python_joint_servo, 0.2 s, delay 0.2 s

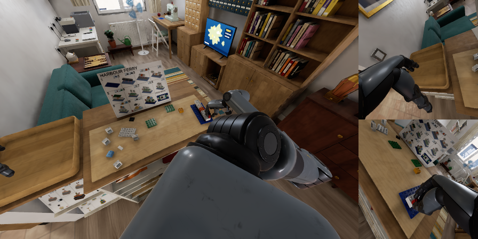R joints -51 28 46 116 75 -59 -33, 193 -601 78, 2 2 -100, 99 -11 2, 5, tips 17 35 124, 25 61 125, 6 53 125, -14 43 56. L joints 48 39 -34 115 35 -100 55, 596 108 312, 0 0 -100, -100 0 0, 96, tips 17 13 122, 29 -106 123, 6 -107 125, -18 -107 121. Torso joints 758. Base. Head -58 51. Camera 90 -64 657, 34 -53 -78, -85 -53 0
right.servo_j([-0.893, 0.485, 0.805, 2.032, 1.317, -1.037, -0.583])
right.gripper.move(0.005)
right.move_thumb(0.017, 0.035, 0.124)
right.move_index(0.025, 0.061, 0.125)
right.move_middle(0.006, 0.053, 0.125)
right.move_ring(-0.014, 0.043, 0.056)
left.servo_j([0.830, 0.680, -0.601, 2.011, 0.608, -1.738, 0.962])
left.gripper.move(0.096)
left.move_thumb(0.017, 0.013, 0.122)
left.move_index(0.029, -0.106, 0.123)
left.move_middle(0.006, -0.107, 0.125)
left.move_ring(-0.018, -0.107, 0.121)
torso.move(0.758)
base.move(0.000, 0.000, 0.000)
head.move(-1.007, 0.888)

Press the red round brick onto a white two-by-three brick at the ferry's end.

right.servo_j([-0.887, 0.484, 0.796, 2.024, 1.312, -1.032, -0.586])
right.gripper.move(0.000)
right.move_thumb(0.019, 0.049, 0.119)
right.move_index(0.024, 0.050, 0.121)
right.move_middle(0.006, 0.051, 0.123)
right.move_ring(-0.013, 0.043, 0.056)
left.servo_j([0.832, 0.679, -0.602, 2.009, 0.608, -1.738, 0.962])
